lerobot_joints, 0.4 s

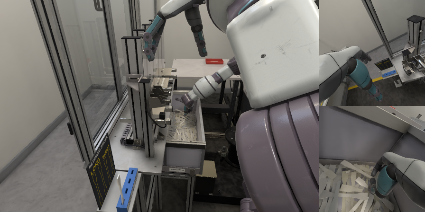R joints 84 54 -98 75 42 -73 148, 678 -574 51, 16 -1 -99, -18 -98 -1, 0, tips 24 44 134, 27 71 136, 9 55 81. L joints 169 74 -87 133 98 -115 82, 439 335 851, 0 0 -100, -88 -47 0, 119, tips 21 14 152, 30 -130 154, 6 -130 154. Torso joints 427. Base. Camera 252 825 984, 39 -77 -50, -90 -43 -3
{"right_j1.pos": 83.7, "right_j2.pos": 54.0, "right_j3.pos": -97.9, "right_j4.pos": 75.4, "right_j5.pos": 41.8, "right_j6.pos": -72.5, "right_j7.pos": 148.2, "right_grip.pos": 0, "right_thumb_x.pos": 24.1, "right_thumb_y.pos": 44.3, "right_thumb_z.pos": 133.5, "right_index_x.pos": 27.4, "right_index_y.pos": 71.5, "right_index_z.pos": 135.6, "right_middle_x.pos": 8.5, "right_middle_y.pos": 55.5, "right_middle_z.pos": 80.7, "left_j1.pos": 168.9, "left_j2.pos": 73.9, "left_j3.pos": -86.9, "left_j4.pos": 133.3, "left_j5.pos": 98.3, "left_j6.pos": -115.0, "left_j7.pos": 81.6, "left_grip.pos": 100, "left_thumb_x.pos": 21.4, "left_thumb_y.pos": 13.7, "left_thumb_z.pos": 151.9, "left_index_x.pos": 29.9, "left_index_y.pos": -129.6, "left_index_z.pos": 153.6, "left_middle_x.pos": 5.8, "left_middle_y.pos": -130.1, "left_middle_z.pos": 154.5, "t1.pos": 427.0, "forward.pos": 0.0, "left.pos": 0.0, "turn_left.pos": 0.0}

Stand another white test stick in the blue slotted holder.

{"right_j1.pos": 85.3, "right_j2.pos": 56.4, "right_j3.pos": -98.6, "right_j4.pos": 80.2, "right_j5.pos": 40.4, "right_j6.pos": -73.5, "right_j7.pos": 151.0, "right_grip.pos": 0, "right_thumb_x.pos": 24.4, "right_thumb_y.pos": 47.2, "right_thumb_z.pos": 132.6, "right_index_x.pos": 27.2, "right_index_y.pos": 68.7, "right_index_z.pos": 133.3, "right_middle_x.pos": 8.6, "right_middle_y.pos": 55.5, "right_middle_z.pos": 80.6, "left_j1.pos": 168.8, "left_j2.pos": 73.8, "left_j3.pos": -86.9, "left_j4.pos": 133.3, "left_j5.pos": 98.2, "left_j6.pos": -114.9, "left_j7.pos": 81.7, "left_grip.pos": 100, "left_thumb_x.pos": 21.4, "left_thumb_y.pos": 13.7, "left_thumb_z.pos": 151.9, "left_index_x.pos": 29.9, "left_index_y.pos": -129.6, "left_index_z.pos": 153.6, "left_middle_x.pos": 5.8, "left_middle_y.pos": -130.1, "left_middle_z.pos": 154.5, "t1.pos": 427.6, "forward.pos": -0.1, "left.pos": 0.1, "turn_left.pos": 0.0}
